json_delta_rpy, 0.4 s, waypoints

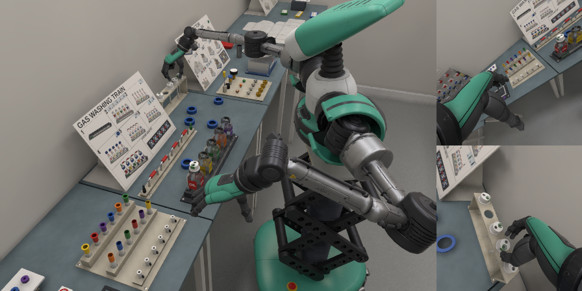R 615 -565 136, 0 0 -100, 94 35 0, 38, tips 15 21 124, 24 73 125, 6 73 125, -9 40 66, -21 39 59. L 378 433 298, -1 0 -100, -94 34 1, 96, tips 15 12 123, 21 -106 124, 4 -106 125, -13 -107 122, -28 -104 102. Base. Camera 376 967 908, 2 -79 -62, -100 -1 -2

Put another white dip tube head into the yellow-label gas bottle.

{"right": {"position": {"x": 0.7, "y": -0.6, "z": -11.9}, "rotation": {"roll": 0.0, "pitch": -0.3, "yaw": -0.3}, "grip": 0.33, "thumb": {"thumb_x": 0.0, "thumb_y": 0.2, "thumb_z": -0.1}, "index": {"index_x": 0.0, "index_y": -1.4, "index_z": 0.0}, "middle": {"middle_x": 0.0, "middle_y": -1.6, "middle_z": 0.0}, "ring": {"ring_x": -1.0, "ring_y": 0.0, "ring_z": 0.0}, "little": {"little_x": 0.0, "little_y": 0.0, "little_z": 1.0}}, "left": {"position": {"x": -0.1, "y": 0.0, "z": 0.1}}, "base": {"forward": 0.1, "left": -0.1, "turn_left": 0.0}}
